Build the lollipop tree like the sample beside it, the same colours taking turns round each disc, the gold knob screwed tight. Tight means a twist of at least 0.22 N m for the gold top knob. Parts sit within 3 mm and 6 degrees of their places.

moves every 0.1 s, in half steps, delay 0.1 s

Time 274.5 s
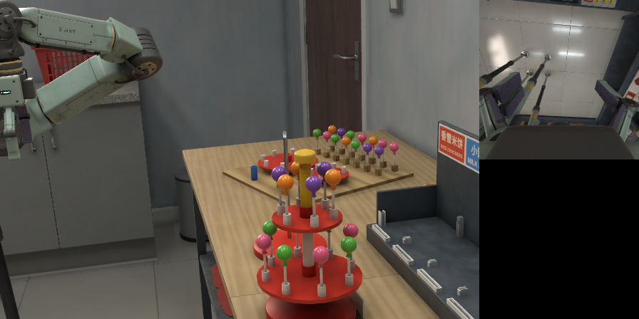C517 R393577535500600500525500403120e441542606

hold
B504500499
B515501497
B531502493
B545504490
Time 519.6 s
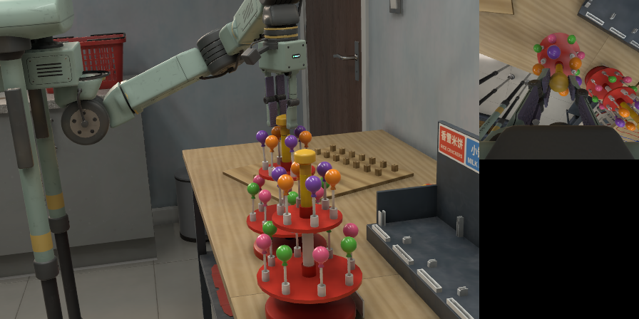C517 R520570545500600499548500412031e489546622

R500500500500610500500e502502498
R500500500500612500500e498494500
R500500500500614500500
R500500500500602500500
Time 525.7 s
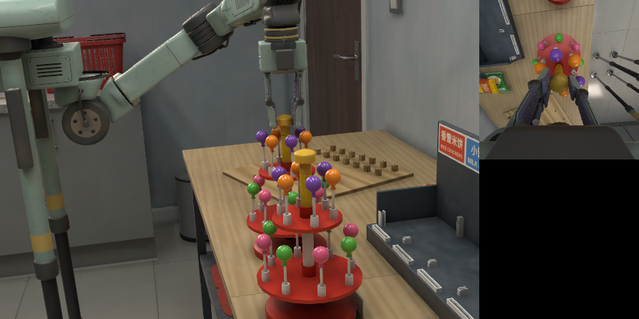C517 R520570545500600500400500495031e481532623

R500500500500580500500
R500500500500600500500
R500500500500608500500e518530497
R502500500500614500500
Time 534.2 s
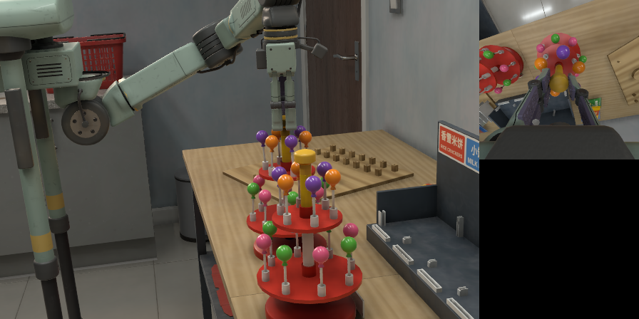C517 R520570545500600500518500598031e486541623

R502500500500604500500
R502500500500604500500
R500500500500604500500e504506499
R500500500500606500500e500498502
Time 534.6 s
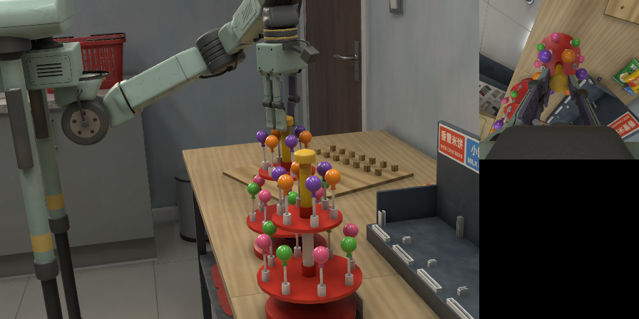C517 R520571545500600500580500560031e488544622

R500500500500604500500
R500500500500602500500
R500500500500594500500e498498502
R500500500500586500500
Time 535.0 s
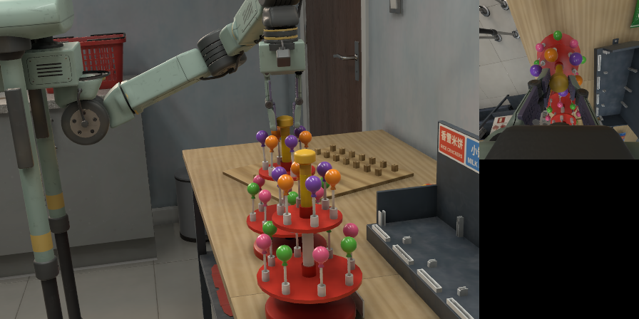C517 R520571545500600500599500490031e489545622

R500500500500578500500e498498502
R500500500500572500500
R500500500500570500500
R500500500500568500500e496492503
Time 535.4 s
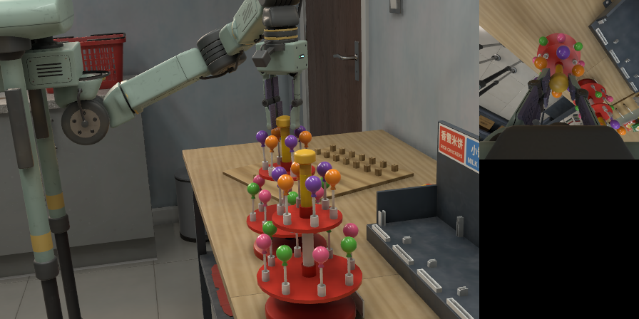C517 R520571545500600500579500439031e488545622

R500500500500570500500
R500500500500570500500
R500500500500572500500
R500500500500568500500
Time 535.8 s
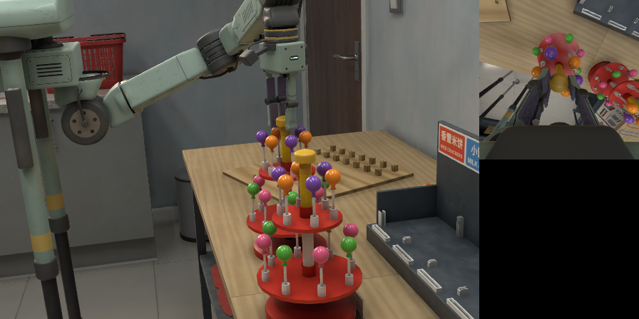C517 R520571545500600500541500409031e488545622

R500500500500544500500
hold
hold
hold
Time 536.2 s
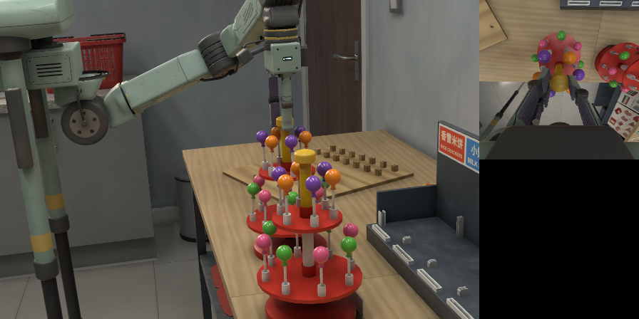C517 R520571545500600500518500402031e489546622

R502500500500504500529
hold
hold
hold
hold
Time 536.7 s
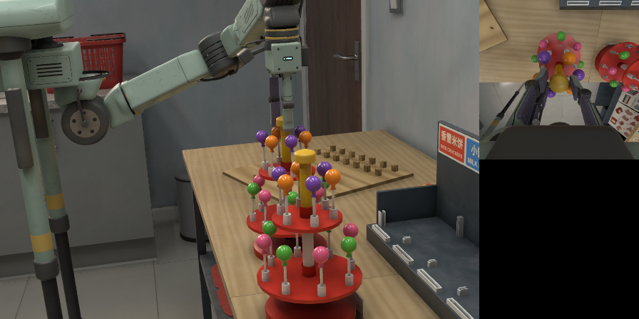C517 R520571545500600500517500401042e489546622

hold
hold
hold
R500494500
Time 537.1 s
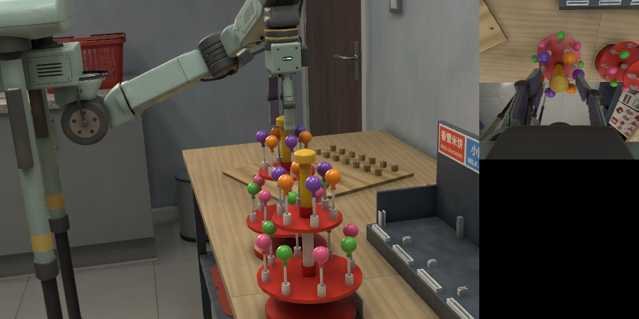C517 R520571545500600500517500401060e489546622

R500484500498500498500
R503470510495500493500
R508462525492500487500
R515464542489500483500
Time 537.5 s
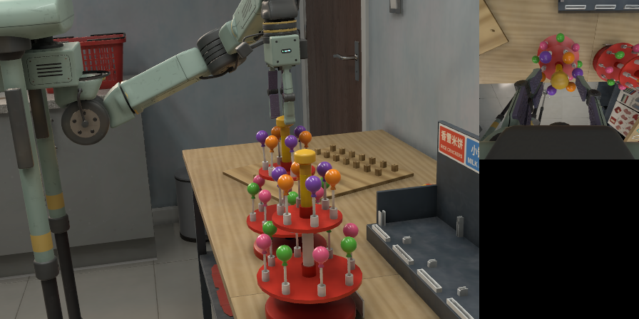C517 R520566546503600497517497401060e488545623

R522472561489500481500
R525482573489500483500
R528490575492500485500
R524494565492500489500
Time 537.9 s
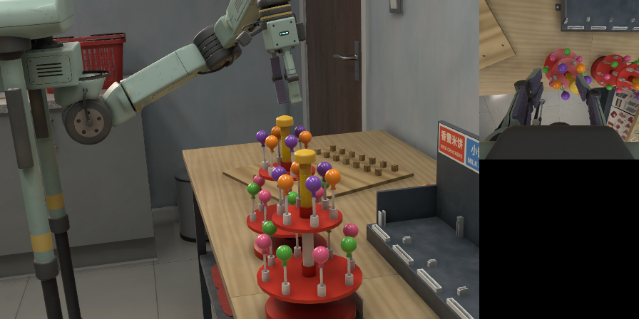C517 R525561559516598489515487402060e485544637

R517498548495500493500
R511500531497500494500
R504500514
hold
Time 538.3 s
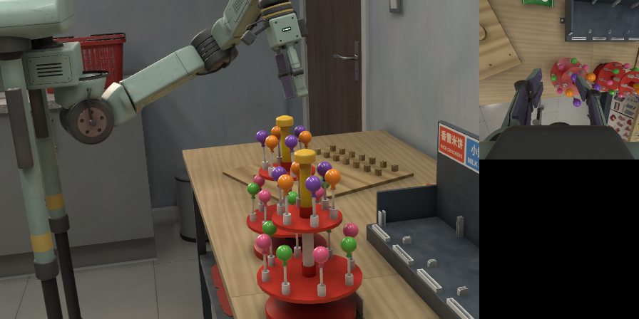C517 R528561568521597486514483403060e483546648

hold
hold
hold
hold
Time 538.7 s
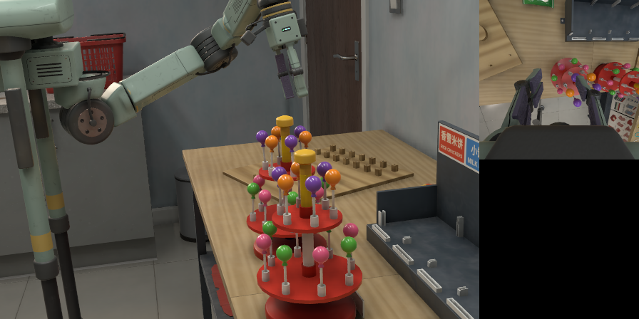C517 R528561569521597486515483403060e483546648

hold
hold
hold
hold
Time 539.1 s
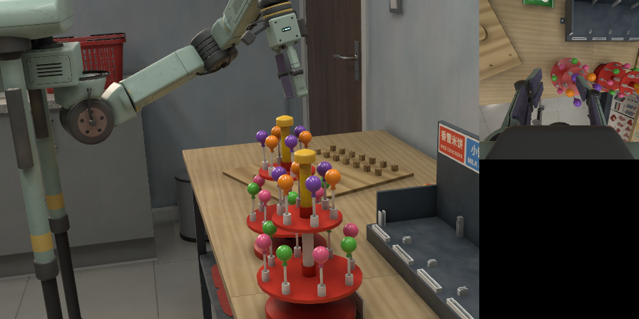C517 R528561568521597486515483403060e483546648

done
